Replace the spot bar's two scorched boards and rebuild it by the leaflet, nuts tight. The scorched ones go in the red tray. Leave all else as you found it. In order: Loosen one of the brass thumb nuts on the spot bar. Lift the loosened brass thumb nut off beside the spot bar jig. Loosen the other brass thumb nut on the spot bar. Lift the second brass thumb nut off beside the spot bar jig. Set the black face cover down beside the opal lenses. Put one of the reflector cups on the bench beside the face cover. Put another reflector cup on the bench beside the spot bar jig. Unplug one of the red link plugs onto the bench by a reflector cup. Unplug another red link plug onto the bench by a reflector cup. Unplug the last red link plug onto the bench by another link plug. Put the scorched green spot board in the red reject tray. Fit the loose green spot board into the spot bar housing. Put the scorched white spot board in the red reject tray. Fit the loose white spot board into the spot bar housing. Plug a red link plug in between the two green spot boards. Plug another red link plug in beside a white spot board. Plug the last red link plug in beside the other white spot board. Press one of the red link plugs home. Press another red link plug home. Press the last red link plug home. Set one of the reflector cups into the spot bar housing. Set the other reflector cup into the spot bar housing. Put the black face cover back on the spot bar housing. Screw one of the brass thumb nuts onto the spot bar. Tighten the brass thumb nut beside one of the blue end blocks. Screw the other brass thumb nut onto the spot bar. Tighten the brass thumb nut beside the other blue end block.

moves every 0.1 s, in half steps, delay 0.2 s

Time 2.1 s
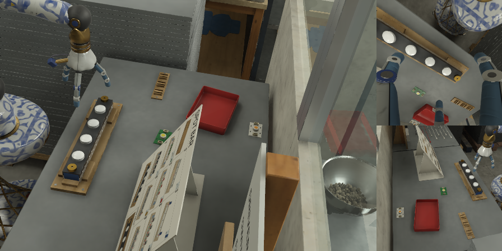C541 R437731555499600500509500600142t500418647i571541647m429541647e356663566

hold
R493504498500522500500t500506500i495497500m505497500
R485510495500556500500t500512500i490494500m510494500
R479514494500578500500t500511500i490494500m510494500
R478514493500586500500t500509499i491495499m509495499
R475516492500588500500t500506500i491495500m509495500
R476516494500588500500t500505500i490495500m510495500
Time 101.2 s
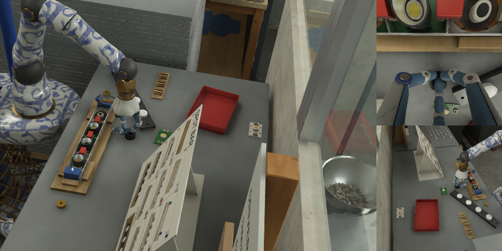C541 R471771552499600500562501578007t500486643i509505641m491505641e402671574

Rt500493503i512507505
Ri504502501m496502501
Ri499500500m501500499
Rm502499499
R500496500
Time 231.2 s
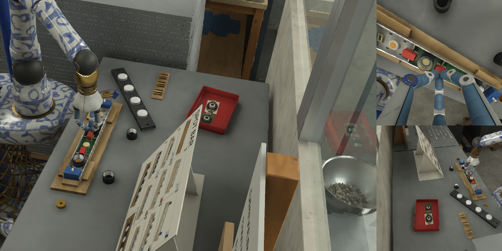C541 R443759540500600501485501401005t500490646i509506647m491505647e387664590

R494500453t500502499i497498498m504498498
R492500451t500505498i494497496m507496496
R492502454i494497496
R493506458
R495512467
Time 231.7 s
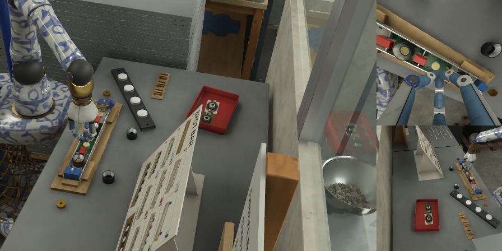C541 R441759525500600500485500401000t500492647i507504647m494504647e389666582

R496518480
R499516493
R500514500
R500514500
R500514500t500506497i492495496m508495496
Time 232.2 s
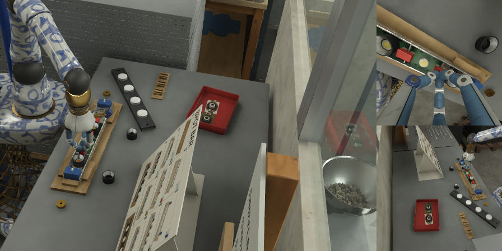C541 R440763519500600500485500401000t500493647i507504647m494504647e391668576

R500518500t500510495i487493492m513492492
R501520502t500512493i484491490m516491490
hold
R503520500
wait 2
R503504503
R502488506
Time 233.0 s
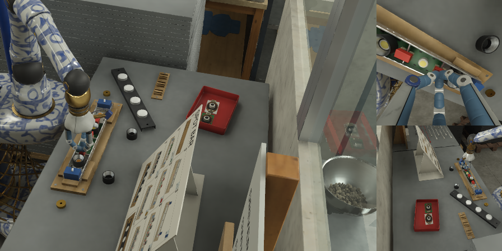C541 R440763519500600499485499401000t500493646i506503646m495503647e391668576

R504480520
R506476537
R510484555
R512492566
R511500565
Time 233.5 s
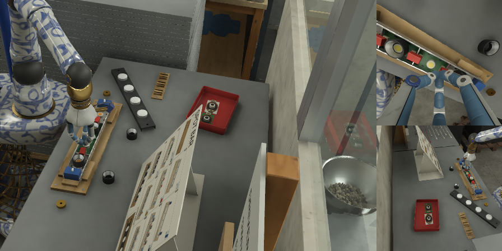C541 R441759525500600500485500401000t500493646i506503647m495503647e390666580

R507506552
R506512534t500506498i492496496m508495496
R504516520t500503498i495497497m505496497
R502518509t500503498i495497497
R501516502
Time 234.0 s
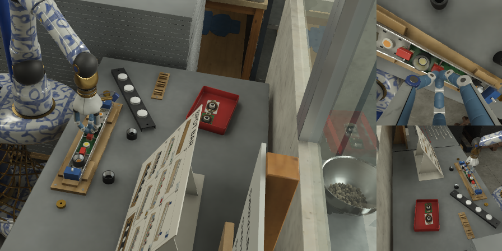C541 R443761539500600499485499401000t500493647i507503647m494503647e388665589

R500512500m506497497
R500514500t500506497i493497496m508496496
R500518500t500510495i487494492m513493492
R500522500t500513493i485492490m515492490
Rt500513494i484492491m516492490
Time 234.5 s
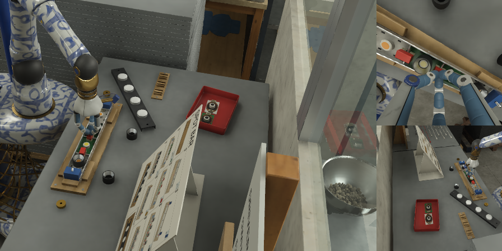C541 R443763539500600500485500401000t500492647i507503647m494502647e388665588

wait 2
R501504502i485492491
R502490506
R503480519
R506476534
R509484553
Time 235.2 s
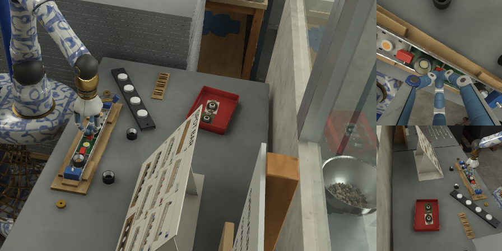C541 R443762540500600500485500401000t500493647i506503647m495503647e388665589

R511492567
R511500565
R507506552
R505512533t500509496i488493493m512492493
R504516520t500503498i495497497m505496497
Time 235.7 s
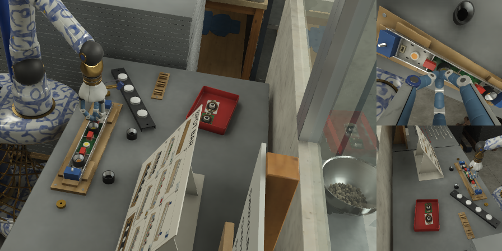C541 R445759554500600499485499401000t500493647i506503647m495503647e385664598

R502518509
R501516502t500503498i495497497m505497497
R500512500i495497497
R500514500t500506497i493496496m508496496
R500518500t500510495i488493492m513493492
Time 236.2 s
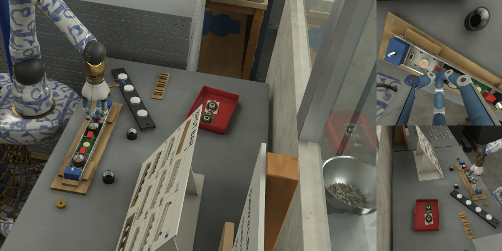C541 R446763559500600500485500401000t500492647i507503647m494503647e385664599

R500522500t500512493i485492490m516491490
R502522499t500512494
Ri485492491
hold
hold
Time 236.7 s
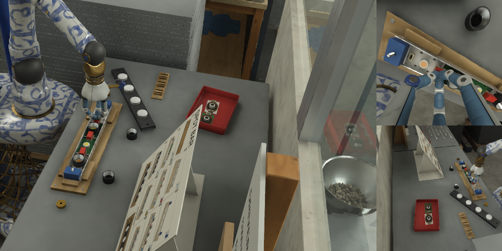C541 R446763559500600499485499401000t500493646i506503646m495503646e385664599

R502504499t500508496i488494493m512493493
R504490499500496500500t500494499i502502498m497502498
R515482495500472500500t500478500i518511500m481511500
R525478492500446500500t500477500i524515500m476514500
R536486490500424500500t500480501
R539494490500408500500i511507501
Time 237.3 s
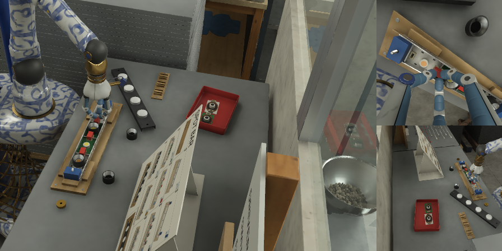C541 R448761559500600500499500400019t500480646i514508646m486508646e385664599

R541498489500402500500t500495500
R541500489500400500500
R539502490500402500500e520508459
R539502490499402498500e517508456
R539502487499402498500
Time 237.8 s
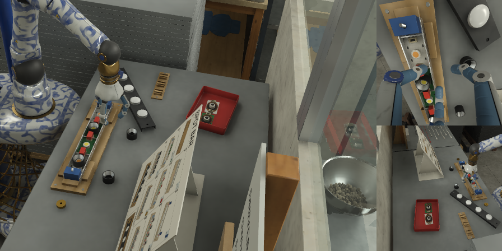C541 R459759556500600500576501434053t500465646i530517647m470517646e391665590

R541504489500402500500
R541506489500402500500
R538506489499402498500
R536506490499402498500
R538508491500406500500
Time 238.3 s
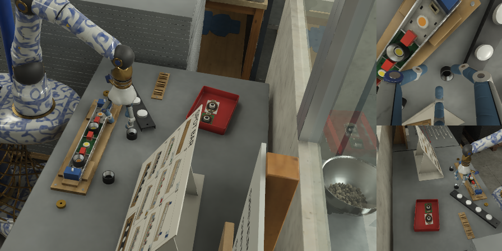C541 R468760553500600501599500512053t500465646i530517647m470517646e397668578

R530514492500426500500
R519518494499450498500e511516470
R509512498499474498500
hold
hold
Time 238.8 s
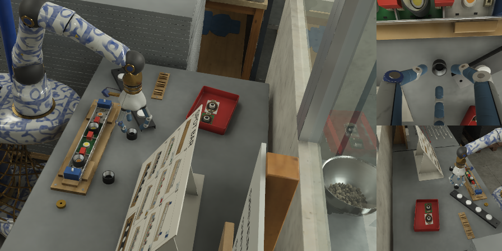C541 R477763551500600500565500576053t500465646i530517647m470517646e402673568

hold
R500512500
R498524501
R498528501
R500526500
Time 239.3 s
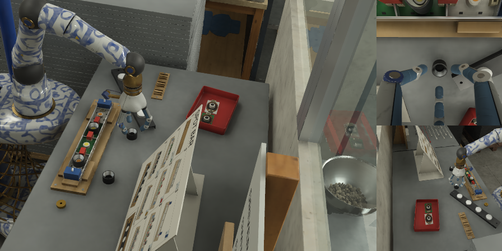C541 R477766551500600500562500578053t500465646i530517647m470517646e403673567

R500522500
R500514500
R500506500
hold
hold
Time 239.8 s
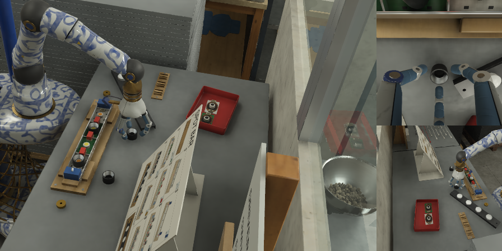C541 R477771551500600500562500578053t500465646i530517647m470517646e404675566

hold
Rt500505500i495497500m504498500
Rt500511500i490494500m509495500
Rt500512500i489494500m510494500
Rt500501500i498498499m501499500
Rt500504498i493496497m506496498
Rt500508496i489493494m511494495
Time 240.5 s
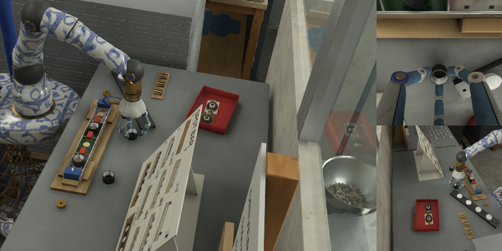C541 R477771551500600500563500578036t500474647i522513647m477513646e404675565

Rt500511496i486492494m514492494
hold
R500492500
R500476500
R496462501
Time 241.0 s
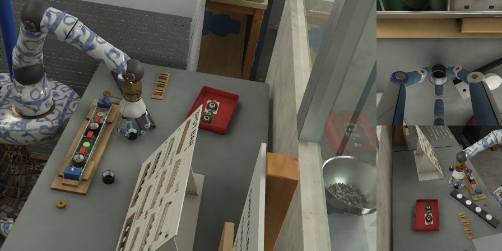C541 R477771551500600500563500578032t500476646i520511646m479512646e404675565

R490456506
R478456514
R461462525
R441472535
R424478547
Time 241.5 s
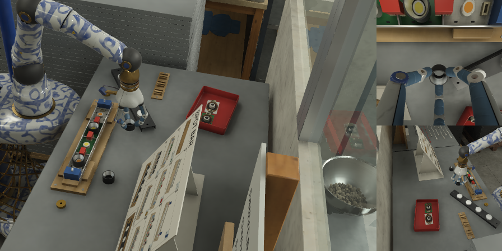C541 R473761553500600500563500578032t500476646i520511646m479512646e400671571

R420486551
R424494547
R436500539
R448504532
R464512523
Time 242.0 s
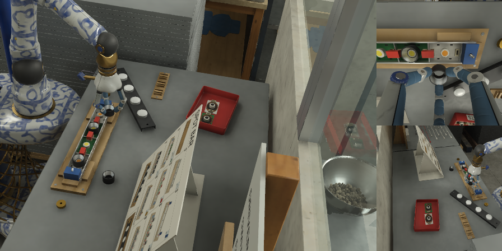C541 R456757564501600500563500578032t500476646i520511646m479512646e387664598

R482522510
R494522502
hold
hold
R500500500
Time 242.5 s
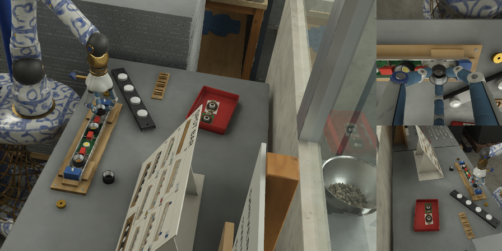C541 R447761569500600500563499578032t500476646i520511646m479512646e384664608

hold
R499502498
R499504498
R499506498
R499508498
R500510500
